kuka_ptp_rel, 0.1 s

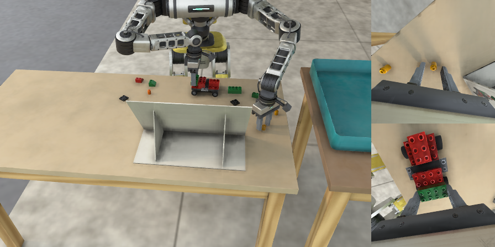R joints 81 23 -96 127 -102 87 25, 274 -37 65, 0 0 -100, 98 -17 0, 63. L joints 85 30 -103 60 -86 75 65, 565 236 22, -1 0 -100, 58 -81 -1, 39. Torso joints 302. Base. Camera 1615 -70 948, -76 -1 -65, 1 100 -3

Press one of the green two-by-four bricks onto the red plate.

R: PTP_REL {A1 -0.15, A2 -0.18, A3 -0.14, A4 -0.16, A5 -0.21, A6 -0.08, A7 0.05}
R: GRIP(52.8)
L: PTP_REL {A1 -0.06, A2 -0.01, A3 -0.02, A4 0.01, A5 -0.02, A6 -0.07, A7 0.03}
